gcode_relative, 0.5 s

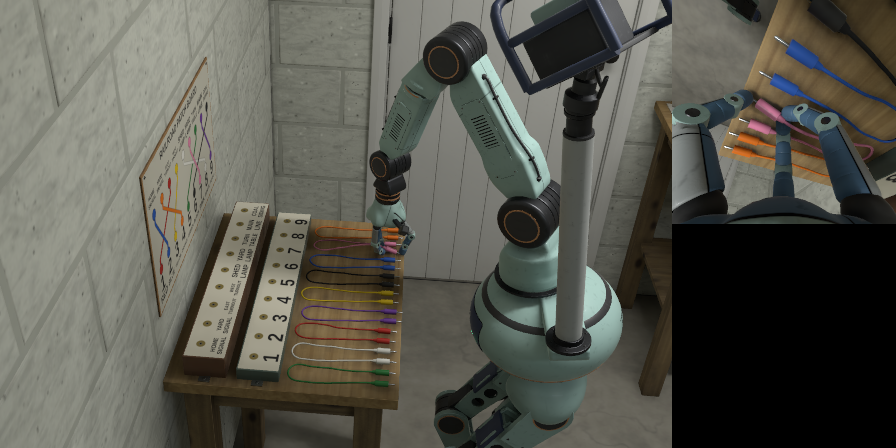R 288 -176 15, 2 0 -100, 100 0 2, 24, tips 0 -47 145, 6 2 145, -6 2 146. Base. Camera 269 1469 1239, 7 -82 -57, -100 -9 2

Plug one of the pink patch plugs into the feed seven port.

G91 G1 X0.5 Y0.9 Z-0.3 A0.1 B2.6 C0.5 S21.3
M100 (thumb) 0.0 4.0 3.3
M100 (index) 1.2 0.7 0.7
M100 (middle) -1.5 1.0 1.2
